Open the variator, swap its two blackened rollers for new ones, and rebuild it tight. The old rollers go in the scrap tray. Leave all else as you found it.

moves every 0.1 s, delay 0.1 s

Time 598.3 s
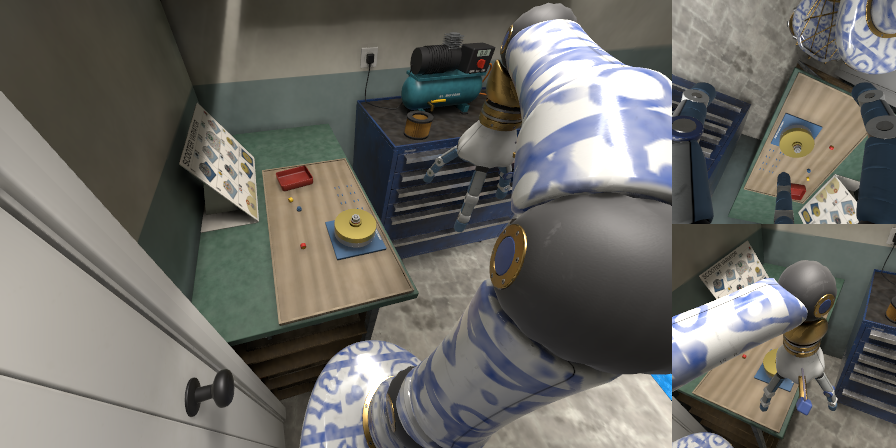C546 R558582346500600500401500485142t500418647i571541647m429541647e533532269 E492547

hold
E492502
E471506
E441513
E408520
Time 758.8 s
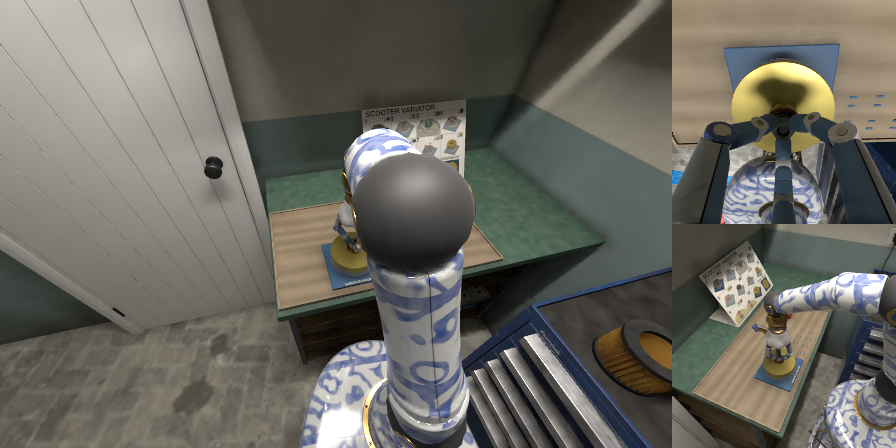C546 R508635361500600500594500467016t500483646i513507646m485508646e511537288 E492547

R501500500500526500500t500503498i496498498m504497498
R501500500500531499500t500499500i501500500m499500500
R500500500500517499500t500499500m499500500
R500500500500496500500t500498500i501501500m499501500
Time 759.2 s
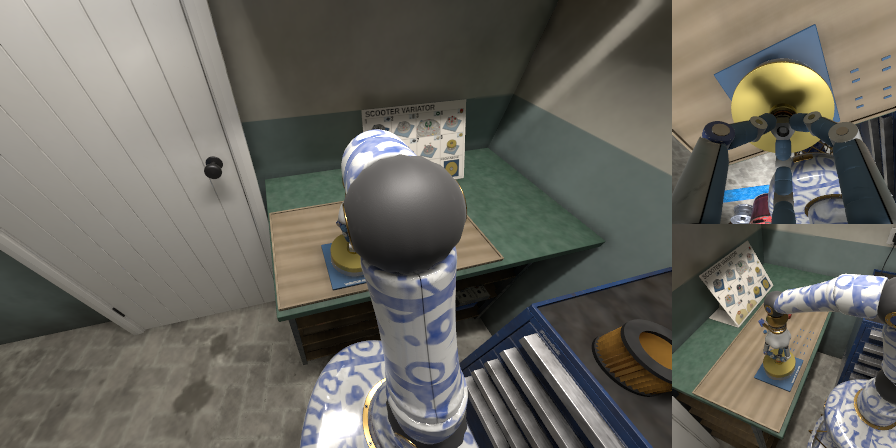C546 R508635361500600500576500435020t500482646i515507646m484509646e510538287 E492547

R500500500500473500500t500498500i502502500m498501500
R500500500500459500500t500495500i505503500m496502500
R500500500500465500500i505503500m496503500
R500500500500476500500m498502500
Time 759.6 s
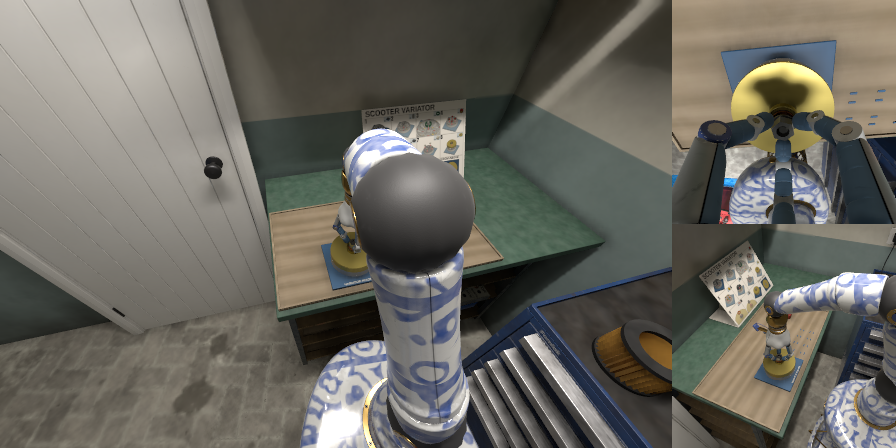C546 R508635361500600500596500471027t500478647i518510646m481510646e511537287 E492547

R500500500500482500500
R500500500500484500500i501501500
R500500500500484501500
R500499500500481501500
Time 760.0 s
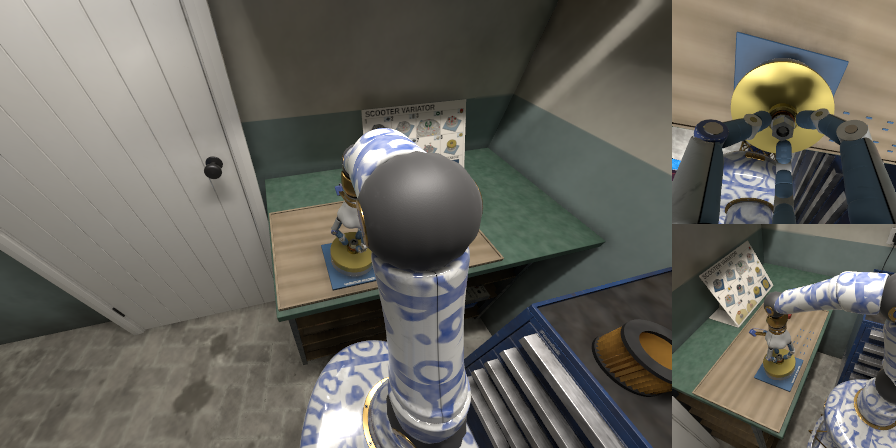C546 R508635361500600500600500499031t500476647i520511646m479512646e513537288 E492547

R500499500499469500500
R500500500499456500500
R500500500500451500500
R500500500500450500500
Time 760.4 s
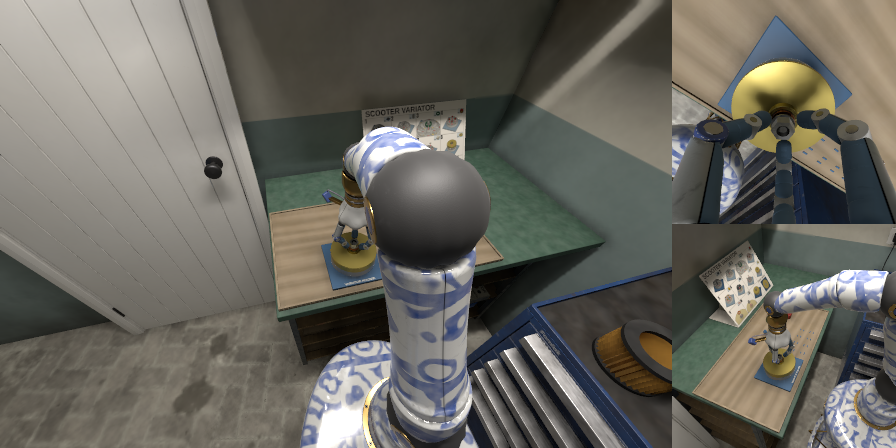C546 R508635361500600500587500550031t500476647i521512646m479512646e514537288 E492547

R500500500500449500500
R500500501500449500500
R500499500499450500500
R500499500499449500500
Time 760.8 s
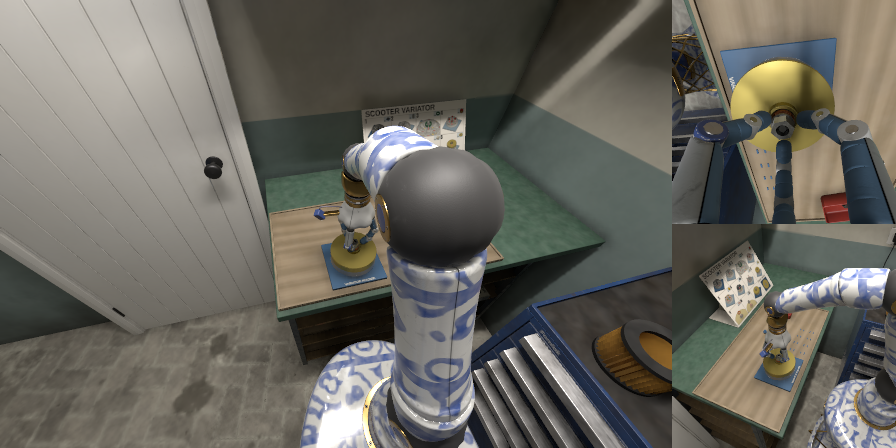C546 R508635361500600500527500596031t500476647i521512646m479512646e517537288 E492547

R500500500500449500500
R500500500500450500500
R500500500499450500500
R500500500499449500500
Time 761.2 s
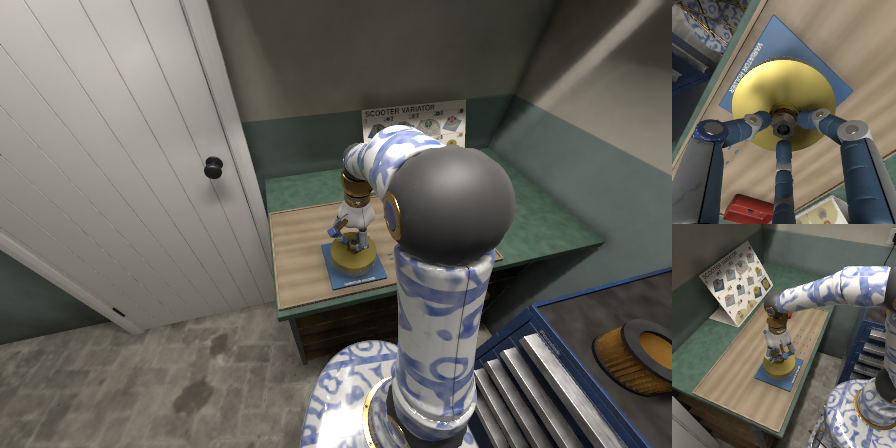C546 R508635361500600500453500588031t500476647i521512646m479512646e519536288 E492547

R500500500499449500500
R499500499500449500500
R499500500500450500500
R500499500499450500500e499500500
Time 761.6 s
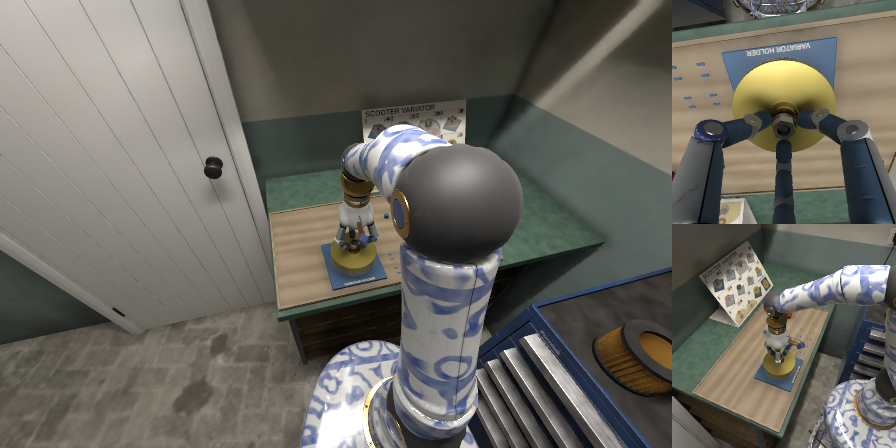C546 R508635361500600500404500529031t500476647i521512646m479512646e520536289 E492547

R500500500499449500500
R500500500500449500500
R501500500500449500500
R500500500499450500500
